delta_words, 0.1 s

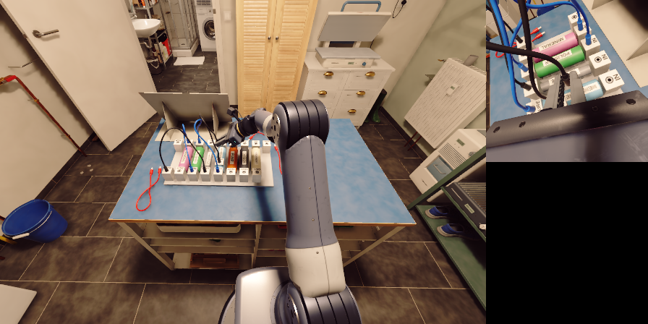R -106 548 619, -77 62 13, 16 -1 99, 13. Base. Camera 692, 0 74 68, 100 0 0

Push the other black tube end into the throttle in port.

R left 26 down 11 away 25 tipaway 1 ccw 1 tipleft 3 close 13 B500500500
